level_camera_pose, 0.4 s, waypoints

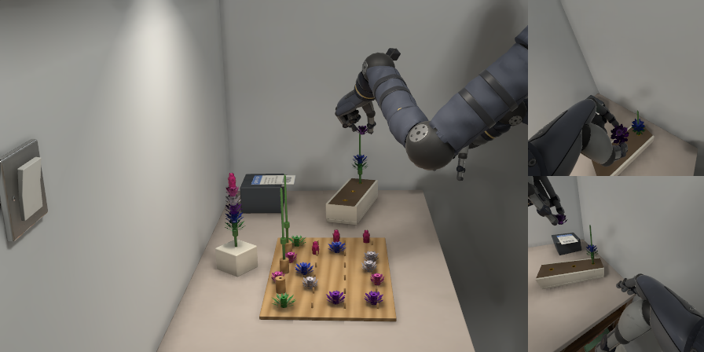R 441 548 1706, -45 86 -22, -49 -3 87, 96, tips 15 -12 123, 21 106 124, 4 106 125, -13 107 122, -28 104 102. L 228 425 1703, 27 91 33, 78 -1 -63, 19, tips 15 -23 124, 15 -69 125, 7 -44 63, -10 -42 56, -22 -42 51. Camera 652, -1 30 95, 100 5 0
R610637677455586478451497587096t500500500i500500500m500500500r500500500l500500500 L557606676527591533578499437019t500500500i500500500m500500500r500500500l500500500

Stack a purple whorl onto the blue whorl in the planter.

L558606695526591534579501439003t501489498i502511498
